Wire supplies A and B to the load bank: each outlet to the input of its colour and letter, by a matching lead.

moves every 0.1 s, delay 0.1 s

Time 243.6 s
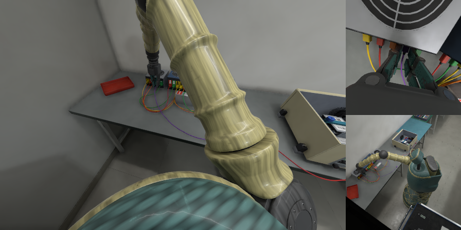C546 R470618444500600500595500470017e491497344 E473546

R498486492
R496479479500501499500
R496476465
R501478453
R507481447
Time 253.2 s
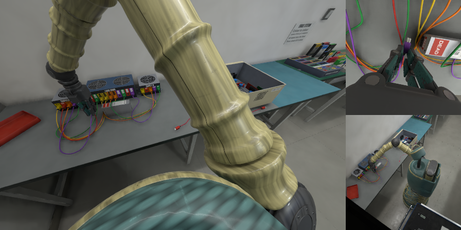C546 R387612368501600500599499514012e479489327 E473546

R494501537501491501500
R502500529501494500500
R512500524501496500500
R523501518500497500500
R534499516
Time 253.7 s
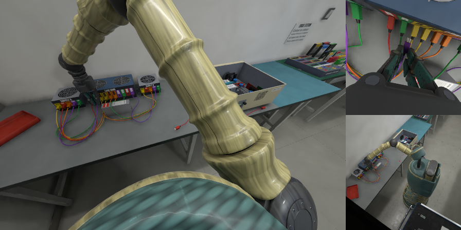C546 R386612387500600500595500530012e481499338 E473546

R545499517e528483505
R547499517e529483505
R540499514500500500500e528487506
R531503511e520494506
R520507509e511500505
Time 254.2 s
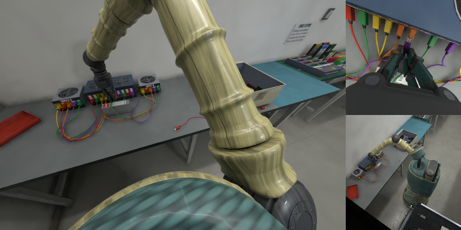C546 R408613396499600500595501531012e496492342 E473546

R510510507e504503505
R504512505e499505505
R501509503e498505503
R500504501e499503501
hold
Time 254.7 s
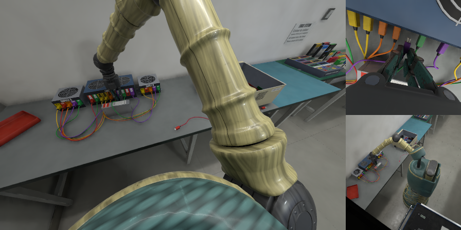C546 R414617399500600500595500531012e499493345 E473546

R499500499
hold
hold
hold
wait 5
R499501502
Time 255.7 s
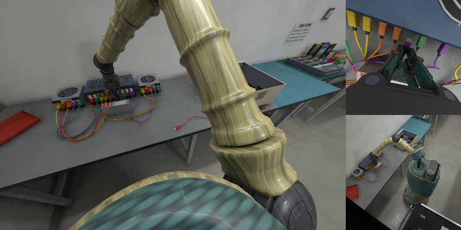C546 R414617399500600500595500531012e498493345 E473546

R498502505
R498501507
R498500508
R498499507
R497500507
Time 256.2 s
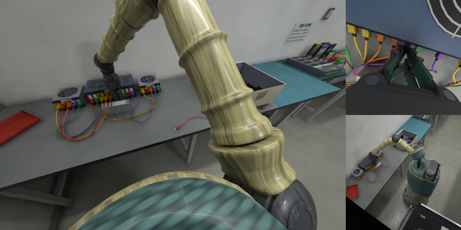C546 R413618403500600500595500531012e497495346 E473546

R497500508
R497500509
R498499506
hold
hold
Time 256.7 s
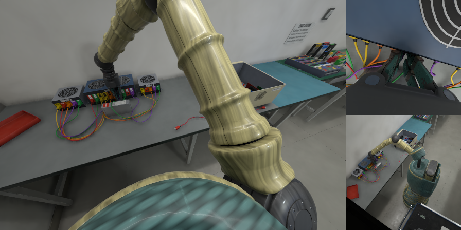C546 R412618405500600499595500531012e496497348 E473546

R500499501
R501499498
hold
R501499498
hold
hold
R500499499
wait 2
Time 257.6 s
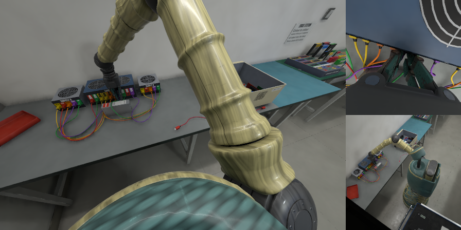C546 R412618405500600500595500531012e497497347 E473546

hold
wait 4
R500499499500500500510
R500499499500500500505
R500500500
hold
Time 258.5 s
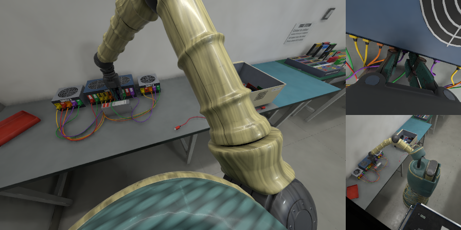C546 R412618405500600500595500531018e497497347 E473546

R500499500
R502493499
R505486497
R515479496
R527474494500499500500
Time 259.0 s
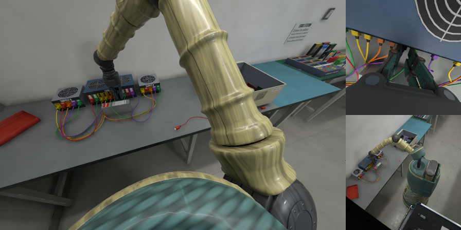C546 R414614404500600500595500531017e498495346 E473546

R538472490500494500500
R543475488500487500500
R538484487500478500500e546484501
R530492487500472499500e542493507
R524498489499470499500e535499509
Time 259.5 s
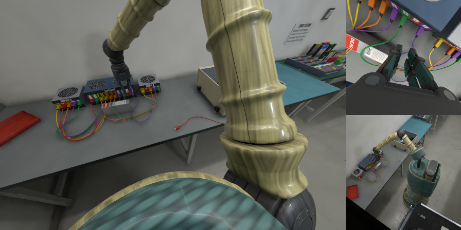C546 R433602398499600501584500554017e518482343 E473546

R521501488499469499500e531502510
R521502487500469500500
R523503486500470500500
R527504485500470500500
R531505483500470500500
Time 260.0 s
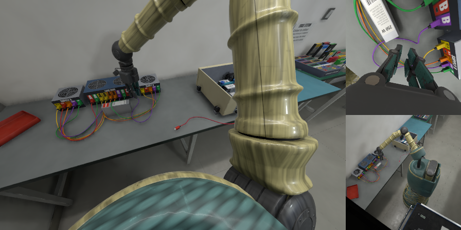C546 R446604391500600501541500591017e537482347 E473546

R537506479499470500500e545506506
R542507476499470499500e550507505
R546508475500470499500e552507502
R548509473500470500500e554508499
R549509472500470500500e555511497
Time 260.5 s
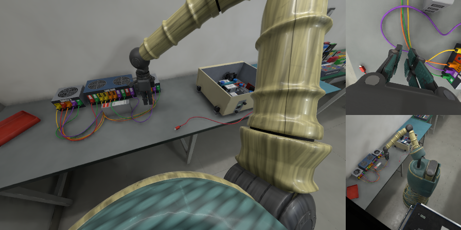C546 R468608378500600501484499599017e562485348 E473546

R549509473500472499500e555513495
R549510474499477499500
R549511474499483499500
R548512475500491499500
R544512477500496499500e543511486
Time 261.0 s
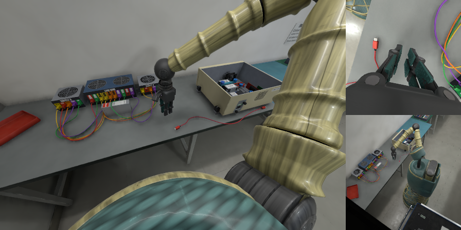C546 R495613363499600500444499583017e593491344 E473546

R537510481
R530508485
R519505490
R511503494
hold
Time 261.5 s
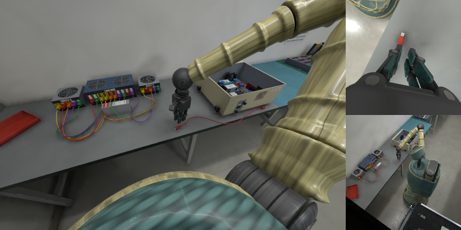C546 R511618354499600501442499581017e611496337 E473546

R501500500
hold
hold
hold
R500503497500501500511
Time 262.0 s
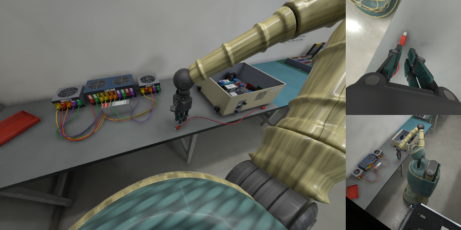C546 R512618354500600500442500581017e612496336 E473546

R500508495
R501514493500501500500
R501518493e493504509
R500515495499501500500e494505509
R500510499e496503506
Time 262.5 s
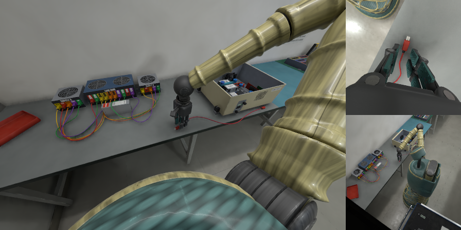C546 R512625351500600500443500582028e610497339 E473546

Re498501503
hold
hold
hold
R499500499501500500471
hold
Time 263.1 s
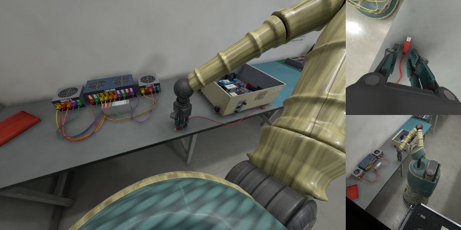C546 R512627351500600500444500583028e608498340 E473546

hold
hold
hold
hold
R500496500
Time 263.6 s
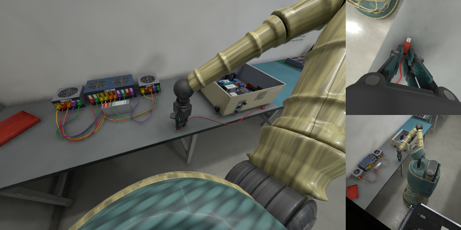C546 R512627351500600500444500583012e608497340 E473546

R500490500
R495480499e505496492
R488469496e501491489
R475467493499502499500e484482493
R459474488499504500500e460475501
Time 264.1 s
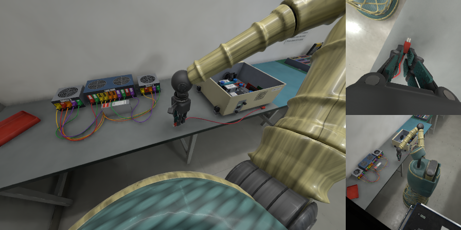C546 R508616350500600500444500583012e609494337 E473546

R447484485500506500500e443472507
R443490484500507500500e436475508
R442494484500507501500e435480507
R442495484500507501500e437483504
R442494484499508501500e438486501
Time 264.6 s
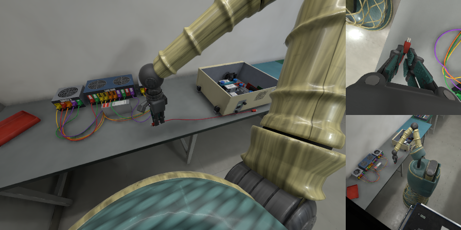C546 R479609342501600501454500589012e579480339 E473546

R443492484499510501500e441488497
R443490486500511501500e444489494
R442489487500513501500e446491491
R442486488500515501500e448492488
R443484489500516501500e451492485
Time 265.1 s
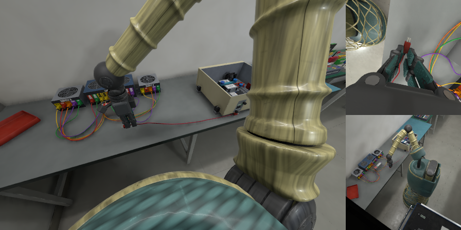C546 R448603335501600500474500597012e546473336 E473546

R444482491500518501500e453493482
R444480492500520501500e455494480
R444479493500522501500e457495478
R445479493500523501500e457496477
R453481498500525501500e463497477
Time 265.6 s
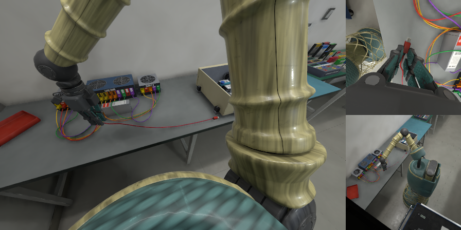C546 R417592331501600500511500599012e520469326 E473546

R467486506500528501500e472496477
R491495517501529500500e488495483
R519505527501529500500e506493491
R538512533500526501500e518492497
R546515534500522501500e523493500
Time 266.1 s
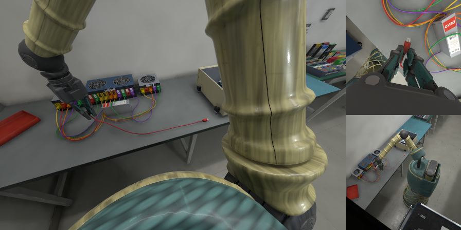C546 R412590339500600500560500580012e509467317 E473546

R547516532500520500500e522494501
R547517531500519499500e520495501
R546517532501518499500e517497503
R543517534501518499500
R535516536500516499500
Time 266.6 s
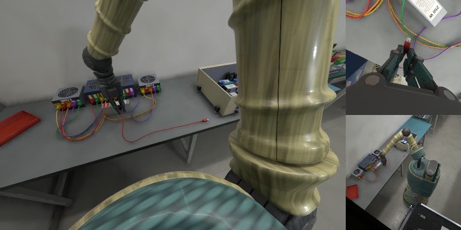C546 R439600359499600500587500549012e523464319 E473546

R524514537500513499500
R513513540501509499500
R503513543501506500500
R495514547501504500500e491520528
R489514552501503500500e488525531
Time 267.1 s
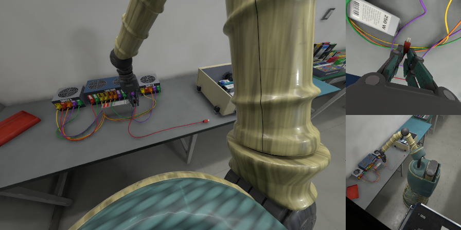C546 R447606379500600500594500535012e523469327 E473546

R486513551501502500500
R486511544
R485508534501501500500
R483505522
R479503511
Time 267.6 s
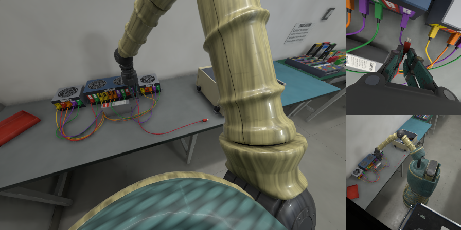C546 R440612402500600500595500531012e516482341 E473546

R475502501
R475503496
R479506496
R486509498
R493511501e496508507
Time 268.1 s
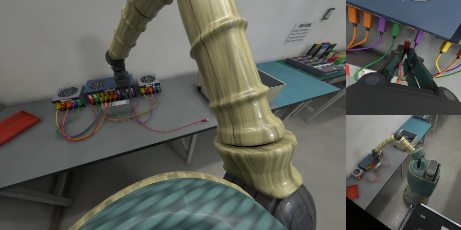C546 R428616403501600500595499531012e505488343 E473546

R498509501e500506507
Re501502502
R500500499
hold
hold
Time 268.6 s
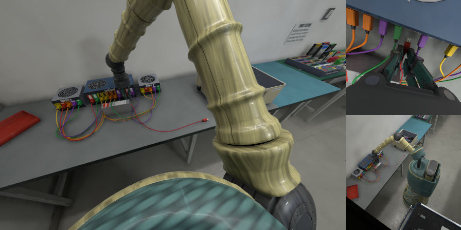C546 R427618403500600501595500531012e505489345 E473546

hold
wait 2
R499499504499502500500
R499498507
R498499508499501500500
R498500507
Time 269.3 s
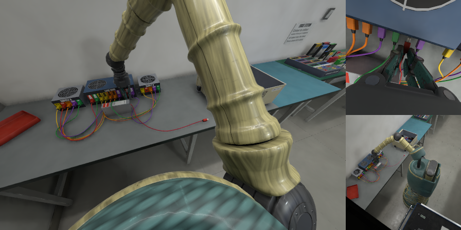C546 R427618405500600499596500530012e505490346 E473546

R497500507
R497500507
R497499508
R497499509501501501500
R498499507
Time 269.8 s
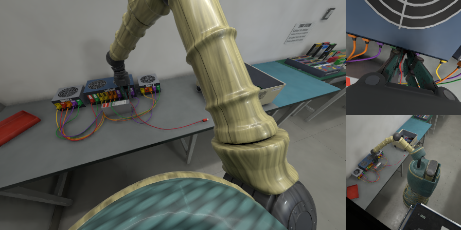C546 R425618409501600498596500529012e504493348 E473546

hold
hold
R500499501
R501499499
R501499498
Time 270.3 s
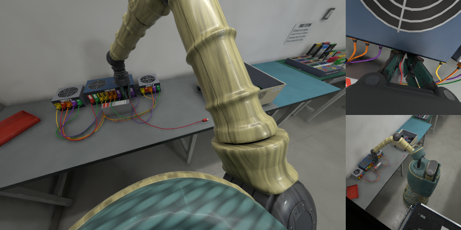C546 R425618409500600499596501529012e504493348 E473546

hold
hold
R500499500
hold
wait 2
R500499499500500500510
